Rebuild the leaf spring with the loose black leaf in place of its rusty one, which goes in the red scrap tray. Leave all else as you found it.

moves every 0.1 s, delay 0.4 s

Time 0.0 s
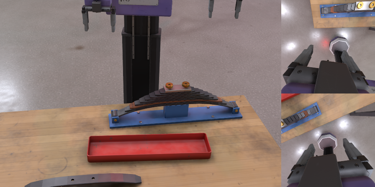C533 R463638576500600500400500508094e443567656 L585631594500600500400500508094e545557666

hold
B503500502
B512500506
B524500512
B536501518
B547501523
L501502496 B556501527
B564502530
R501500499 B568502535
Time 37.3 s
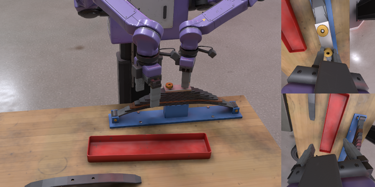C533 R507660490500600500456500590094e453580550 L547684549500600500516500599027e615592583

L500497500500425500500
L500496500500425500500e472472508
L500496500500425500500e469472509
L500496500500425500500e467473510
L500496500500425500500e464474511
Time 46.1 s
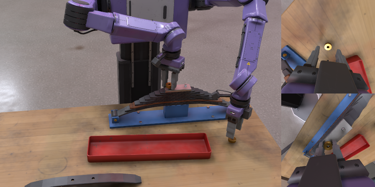C533 R530685547500600500590500457029e449609537 L589712509500600500440500420054e604602571

R500499500500426500500
R500499500500425500500e499528501
R500499500500425500500
R500499500500425500500e499527502
R500499500500426500500
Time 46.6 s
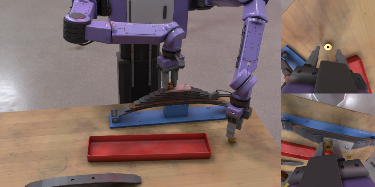C533 R530685547500600500581500558029e448620536 L589712509500600500440500420054e604602571

R500499500500430500500e501526503
R500499500500449500500
hold
hold
hold
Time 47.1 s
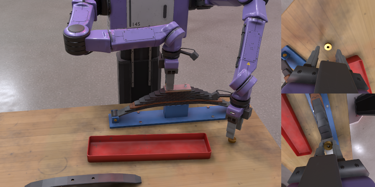C533 R530685547500600500488500599029e447631537 L589712510500600500440500420054e604602571

hold
R500499500500500500510
hold
hold
hold
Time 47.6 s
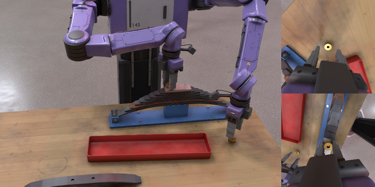C533 R530685547500600500446500584029e447636537 L589712509500600500440500420054e604602571

R500500501500504500500
R500500501500525500500
R499500501500549500500e498482497
R499500500500568500500e499477497
R499500500501575500500
R500499500501577500500e500474498
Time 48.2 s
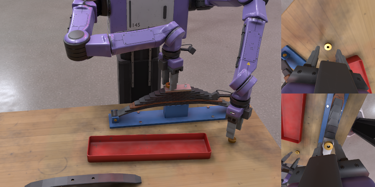C533 R530684547500600500447500585039e447636537 L589712509500600500440500420054e604602571

R500500500500578500500e501475498
R500500500500578500500
R500499500500578500500e504473501
R500500500500578500500e502474501
R500499501500578500500
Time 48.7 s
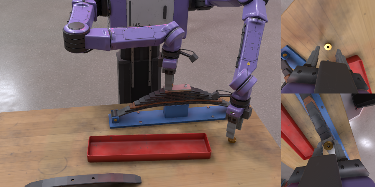C533 R530685547500600500529500596039e447627536 L589712509500600500440500420054e604602571

R500499500500578500500e505472503
R500500500500578500500
R500500500500579500500e506473505
R500499500500579500500
R500500501500578500500e508473507
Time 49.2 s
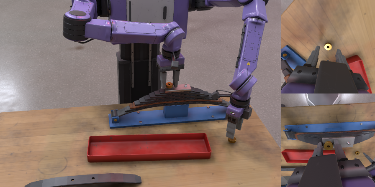C533 R530684547500600500599500515039e448616536 L589712509500600500440500420054e604602571

R500500500500578500500
R500500500500578500500e510473509
R500499500500578500500
R500499500501578500500e512471513
R499500500500578500500e514470515
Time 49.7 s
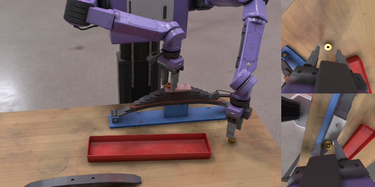C533 R530684547500600500556500417039e451603539 L589712509500600500440500420054e604602571

R499500500500578500500
R500499500500578500500e517470519
R500499500500578500500
R500499500500578500500e520472523
R500500500500578500500
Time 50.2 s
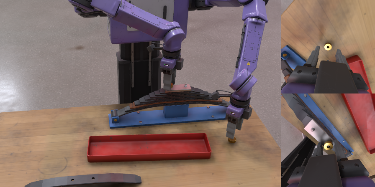C533 R530685547500600500450500413039e456591544 L589712509500600500440500420054e604602571

R500500500500578500500e522475526
R500500500500578500500
R500499500500574500500e522480528
R500499500500553500500
R500500500500529500500
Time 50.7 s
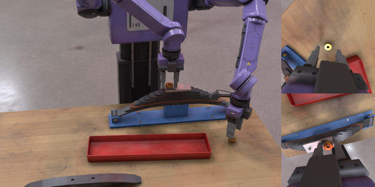C533 R530684547500600500400500507039e464579553 L589712509500600500440500420054e604602571

hold
hold
hold
hold
R500499501499499500461
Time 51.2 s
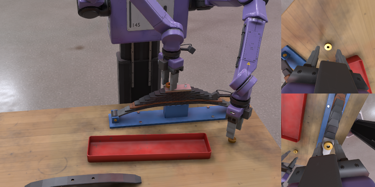C533 R530684547500600500444500583039e472571563 L589712510500600500440500420054e604602571

hold
hold
R500500500500500500500
R500500500500487500500
R500499500500463500500e486510483
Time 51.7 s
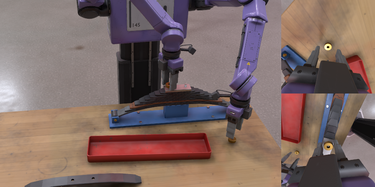C533 R530685547500600500446500584029e472571563 L589712509500600500440500420054e604602571

R500499500500440500500
R500499501501427499500e474522470
R500499501501423500500e474526470
R500499501501423500500
R500499501501423500500e476530473
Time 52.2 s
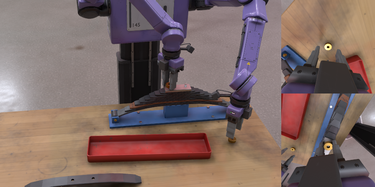C533 R530685547499600500428500570029e471572562 L589712509500600500440500420054e604602571

R500499501501422500500
R500499501501422500500e479532477
R499499501500422500500
R499499501500423500500e482533482
R499499500501422500500
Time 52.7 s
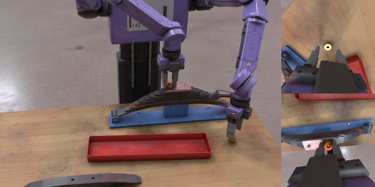C533 R530684547500600500405500468029e461582550 L589712509500600500440500420054e604602571

R499499500501422500500e486533486
R499499500501422500500
R499499500501423500500e490530490
R499499500501423500500e490531491
R499499500500422500500
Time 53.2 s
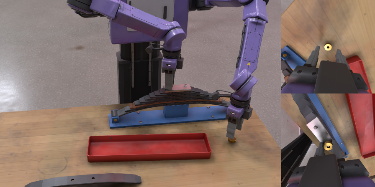C533 R530684547500600500487500401029e454595542 L589712509500600500440500420054e604602571

R499499500500422500500e492530494
R499499500500422500500
R499499500500422500500e493531496
R500499500500422500500
R500499500500422500500e497528498
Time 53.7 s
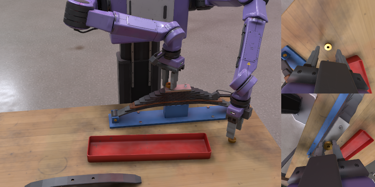C533 R530684547500600500583500445029e450607538 L589712509500600500440500420054e604602571

R500499500500422500500
R500499500500423500500e498528500
R500499500500423500500
R500499500500422500500e500529502
R500499500500422500500
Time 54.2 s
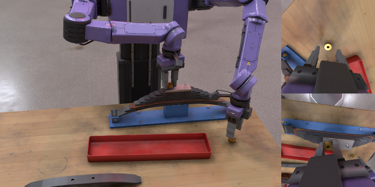C533 R530684547500600500586500551029e448619536 L589712509500600500440500420054e604602571

R500499500500422500500e500527503
R500499500500436500500
R500499500500459500500
hold
hold
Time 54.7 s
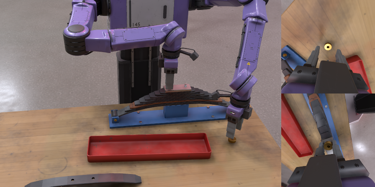C533 R530684547500600500493500600029e447630536 L589712509500600500440500420054e604602571

hold
hold
R500499500500500500510
hold
hold
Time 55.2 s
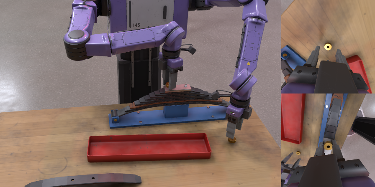C533 R530684547500600500448500586029e447635537 L589712509500600500440500420054e604602571

hold
R500501501501513500500
R500501501501537500500e501491499
R500501501500560500500
R500500501500573500500e499476497
R500500500500577500500e501475498
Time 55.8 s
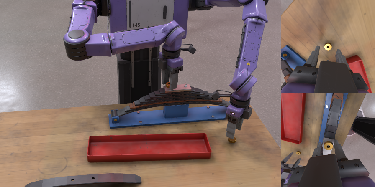C533 R530684547500600500448500586039e447635537 L589712509500600500440500420054e604602571

R500499500500578500500
R500499500500578500500e501473499 Le499497499
R499500501500578500500
R500500501500578500500e503474501
R500499500500578500500e504472502 L500499500
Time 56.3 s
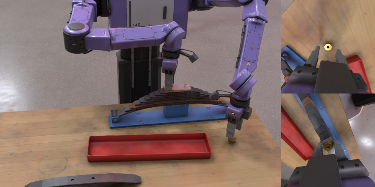C533 R530684547500600500532500595039e447628536 L589712509500600500440500420054e604602571

R500500500500578500500e505474503
R500499500500579500500e504474503
R500499500500578500500
R500499500500578500500e506473505
R500500500500578500500
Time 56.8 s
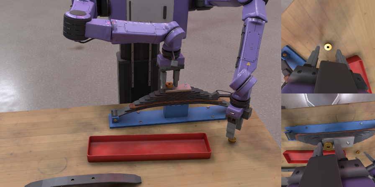C533 R530684547500600500599500512039e448617536 L589712509500600500440500420054e604602571

R500500500500578500500e508471508
R500500500500578500500
R500499500500578500500e510470511
R500499500500578500500
R500499500500578500500e512470514
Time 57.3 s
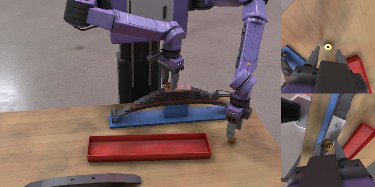C533 R530684547500600500554500416039e450605538 L589712509500600500440500420054e604602571

R500500500500578500500
R500500500500578500500e515471517
R499500500500578500500
R499499500500578500500e517472521
R499499500500578500500
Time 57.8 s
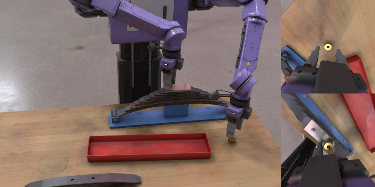C533 R530684547500600500448499415039e455592543 L589712509500600500440500420054e604602571

R500500500500578500500e521474526
R500500500500578500500
R500500500500578500500e524478530
R500499500500565500500
R500499500499541500500
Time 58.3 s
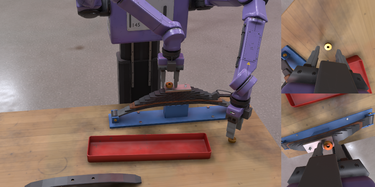C533 R530684547500600500401500510039e463580552 L589712509500600500440500420054e604602571

R500500500
hold
hold
hold
R500500500500500500461
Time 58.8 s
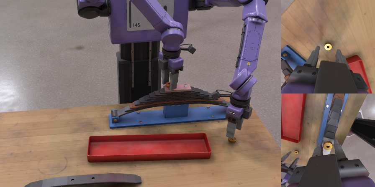C533 R530684547500600500447500585039e472571563 L589712510500600500440500420054e604602571

hold
hold
hold
R499500501500496500500
R499500501501475500500e488507486
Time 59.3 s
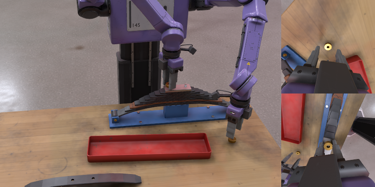C533 R530684547500600500448500585029e472571564 L589712509500600500440500420054e604602571

R499499501501451500500
R500499501501431500500e474521469
R500499501501423500500
R500499501501422500500e473529468
R500499501501422500500
R500499501501422500500e477532473
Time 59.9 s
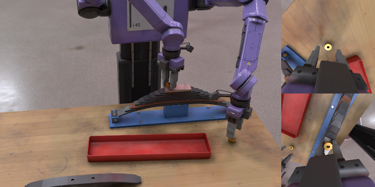C533 R530684547500600499424500565029e470572561 L589712509500600500440500420054e604602571

R500499501501422500500
R500499501500422500500e480533478
R500499501500422500500
R500499501501422500500e484533483
R500499501501422500500
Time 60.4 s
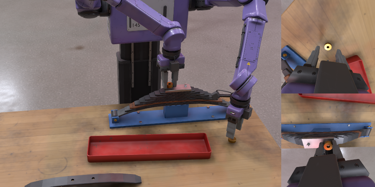C533 R530684547500600500408500460029e460583549 L589712509500600500440500420054e604602571

R500499501501422500500e487533487
R500499501501422500500
R500499501501421500500e489533490
R500499501501421500500
R500499501501422500500e491532493
